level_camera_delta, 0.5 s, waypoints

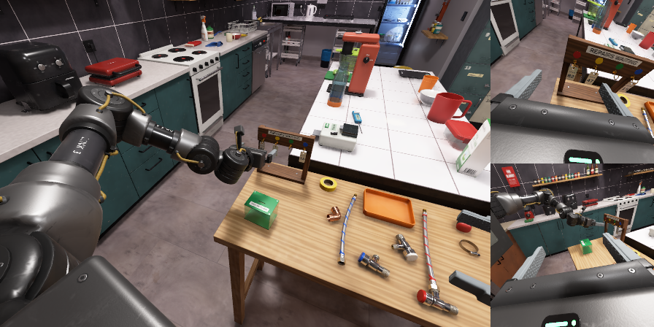R 320 296 177, -78 7 63, 62 -7 78, 110. L 42 447 636, 38 34 86, 92 -3 -40, 110. Camera 614, 0 63 78, 100 0 0

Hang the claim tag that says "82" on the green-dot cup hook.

R500500500 L498499503503499503500
